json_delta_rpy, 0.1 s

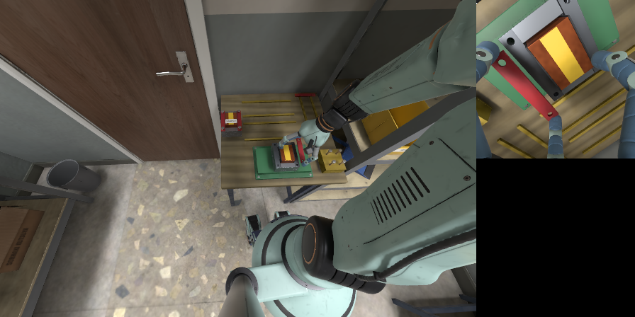R 297 -49 957, 4 29 -96, 92 36 15, 111, tips 0 -71 146, 44 25 148, -59 34 147. Base. Camera 33 202 1492, 42 -6 -91, -13 -99 0

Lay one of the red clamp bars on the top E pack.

{"arm": {"position": {"x": -2.5, "y": 2.7, "z": -0.8}, "rotation": {"roll": 0.2, "pitch": 0.0, "yaw": 0.5}, "grip": 0.68}}
